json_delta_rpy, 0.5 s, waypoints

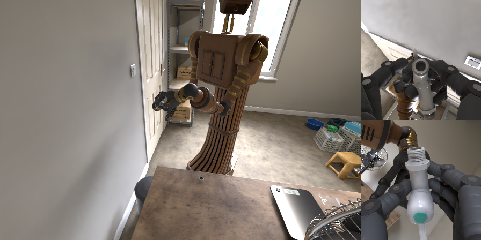R 520 -12 1109, 21 80 56, 44 -58 68, 18, tips 0 -20 145, 23 16 147, 0 16 147, -23 16 147. L 565 18 1103, 20 -82 -54, 20 -50 84, 35, tips 0 27 145, 23 -92 137, 0 -26 146, -23 -90 138. Camera 1022 771 1491, -55 -68 -49, -79 61 4

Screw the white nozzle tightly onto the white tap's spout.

{"right": {"position": {"x": -0.3, "y": 0.2, "z": 0.3}, "grip": 0.03, "thumb": {"thumb_x": 0.0, "thumb_y": 22.9, "thumb_z": -10.3}, "index": {"index_x": 0.0, "index_y": -12.7, "index_z": -4.7}, "middle": {"middle_x": 0.0, "middle_y": -13.7, "middle_z": -4.8}, "ring": {"ring_x": 0.0, "ring_y": -13.7, "ring_z": -4.9}}, "left": {"position": {"x": -4.5, "y": 30.2, "z": 11.2}, "rotation": {"roll": 0.8, "pitch": 1.9, "yaw": 1.5}, "grip": 0.29, "thumb": {"thumb_x": 0.0, "thumb_y": 1.3, "thumb_z": -0.1}, "index": {"index_x": 0.0, "index_y": -10.3, "index_z": -8.1}, "middle": {"middle_x": 0.0, "middle_y": -1.0, "middle_z": -0.1}, "ring": {"ring_x": 0.0, "ring_y": -12.8, "ring_z": -9.6}}}
